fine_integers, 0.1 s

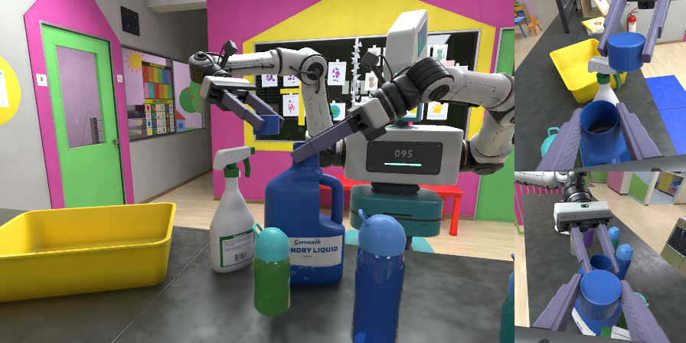R 481 -330 322, 41 77 -49, 88 -47 0, 57. L 528 -255 264, 4 -85 -52, -100 -5 0, 49. Camera 1149 -171 358, -94 -26 -21, -26 96 -1
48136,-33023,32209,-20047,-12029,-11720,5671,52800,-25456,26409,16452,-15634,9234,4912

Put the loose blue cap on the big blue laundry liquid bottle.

48019,-32962,32277,-20048,-12037,-11730,4676,52683,-25289,26810,16469,-15631,9235,3933
